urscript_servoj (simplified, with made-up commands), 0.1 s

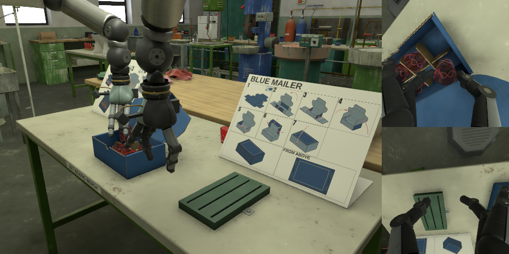R joints 104 69 -124 132 -70 -10 62, 358 -323 921, 1 0 -100, 3 100 0, 60, tips 0 -40 145, 23 102 130, 0 38 147, -23 101 131. L joints 91 14 -114 94 -65 1 37, 486 36 878, -3 -3 -100, 68 73 -4, 40, tips 0 30 145, 23 -95 135, 0 -28 146, -23 -94 135. Torso joints 795. Base. Camera -22 -822 1220, 65 68 -33, 72 -69 -1
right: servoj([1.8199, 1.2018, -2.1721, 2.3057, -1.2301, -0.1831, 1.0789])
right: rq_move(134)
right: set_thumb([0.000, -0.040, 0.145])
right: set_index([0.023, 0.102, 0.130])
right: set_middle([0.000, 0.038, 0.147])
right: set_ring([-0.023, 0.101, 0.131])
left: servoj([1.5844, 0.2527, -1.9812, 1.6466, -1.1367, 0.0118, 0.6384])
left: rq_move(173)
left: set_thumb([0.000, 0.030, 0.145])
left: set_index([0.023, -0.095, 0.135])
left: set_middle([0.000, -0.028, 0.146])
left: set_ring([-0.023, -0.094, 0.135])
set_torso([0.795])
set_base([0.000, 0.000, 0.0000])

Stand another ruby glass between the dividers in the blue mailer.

right: rq_move(133)
right: set_index([0.023, 0.103, 0.129])
right: set_ring([-0.023, 0.103, 0.129])
left: servoj([1.5357, 0.2412, -2.0048, 1.6051, -1.1018, -0.0232, 0.6096])
left: rq_move(203)
left: set_thumb([0.000, 0.020, 0.142])
left: set_middle([0.000, -0.013, 0.142])
left: set_ring([-0.023, -0.093, 0.136])
set_base([0.000, 0.000, 0.0001])
